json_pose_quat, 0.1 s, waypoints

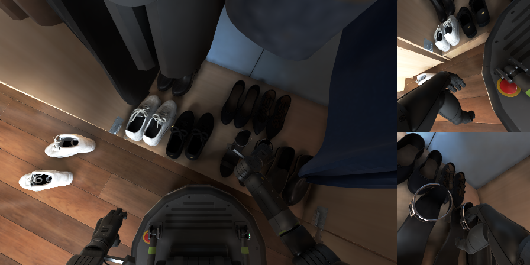R 396 -273 79, -5 -20 -98, 67 -74 11, 37, tips 15 21 125, 24 74 125, 7 72 125, -10 41 65, -22 40 58. L 113 287 170, -33 12 -94, -94 1 33, 63, tips 15 -8 124, 21 -86 125, 4 -86 125, -13 -86 122, -27 -88 110. Base. Head 0 46. Camera 312 0 869, 23 0 -97, 0 -100 0
{"right": {"position": [0.396, -0.273, 0.079], "rotation": [0.083, 0.929, 0.354, -0.061], "gripper": 0.037, "thumb": [0.015, 0.021, 0.125], "index": [0.024, 0.074, 0.125], "middle": [0.007, 0.072, 0.125], "ring": [-0.010, 0.041, 0.065], "little": [-0.022, 0.040, 0.058]}, "left": {"position": [0.113, 0.287, 0.170], "rotation": [0.079, 0.685, -0.706, -0.159], "gripper": 0.063, "thumb": [0.015, -0.008, 0.124], "index": [0.021, -0.086, 0.125], "middle": [0.004, -0.086, 0.125], "ring": [-0.013, -0.086, 0.122], "little": [-0.027, -0.088, 0.110]}, "base": [0.000, 0.000, 0.000], "head": [-0.002, 0.804]}

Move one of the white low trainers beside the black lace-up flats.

{"right": {"position": [0.396, -0.273, 0.082], "thumb": [0.015, 0.022, 0.124], "index": [0.024, 0.073, 0.125], "ring": [-0.010, 0.041, 0.066], "little": [-0.021, 0.040, 0.059]}, "left": {"position": [0.112, 0.287, 0.170], "rotation": [0.078, 0.685, -0.707, -0.159], "middle": [0.004, -0.085, 0.125], "little": [-0.028, -0.090, 0.109]}, "base": [0.000, 0.000, 0.001], "head": [-0.002, 0.794]}
